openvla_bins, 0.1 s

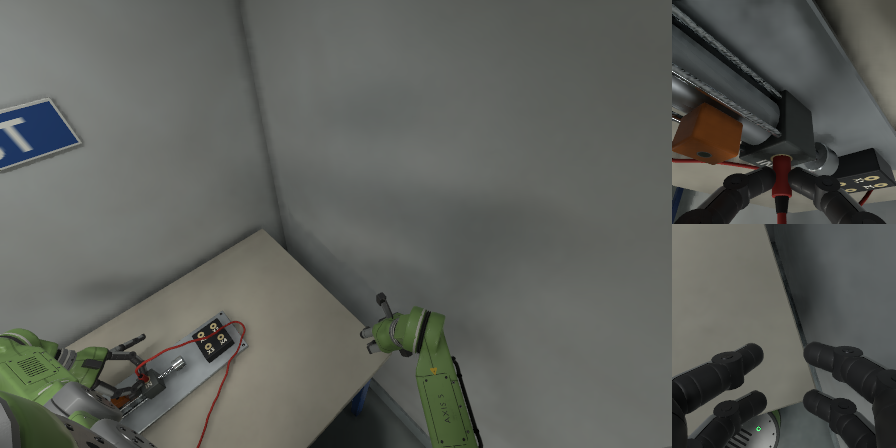R 110 280 766, -20 34 92, 88 -35 32, 26, tips 18 -21 146, 18 21 146, -18 21 146, -18 -20 146. L -496 385 736, 58 52 63, -7 -74 67, 126, tips 18 105 127, 18 -96 134, -18 -12 145, -18 10 145. Base. Camera 871, 0 -68 -73

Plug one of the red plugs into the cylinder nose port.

128 128 128 128 128 128 52 128 128 128 128 128 128 128 128 128 128 128 128 128 127 127 128 128 128 255 128 128 128 128 128 128 128 128 128 128 128 128 128 128 128
